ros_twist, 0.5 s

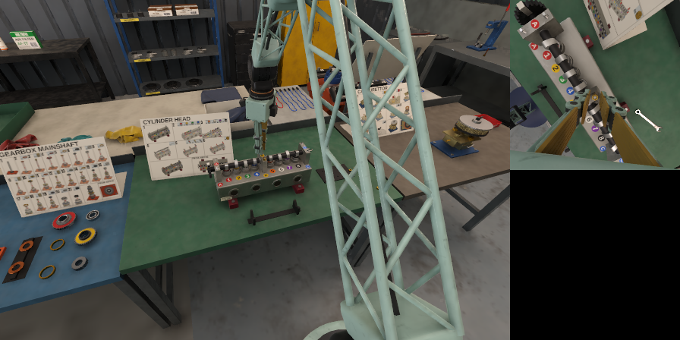R 819 -55 1013, 0 0 -100, 79 -62 0, 24. Base. Head -16 43. Camera 60 187 1621, 70 -20 -68, -27 -96 0

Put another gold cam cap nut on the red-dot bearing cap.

twist: {linear: {x: -0.008, y: -0.058, z: 0.050}, angular: {x: 0.00, y: 0.00, z: 0.17}}
gripper: {position: 0.024}
cmd_vel: {linear: {x: 0.000, y: 0.000}, angular: {z: 0.000}}
head: {pan: 0.00, tilt: 0.00}
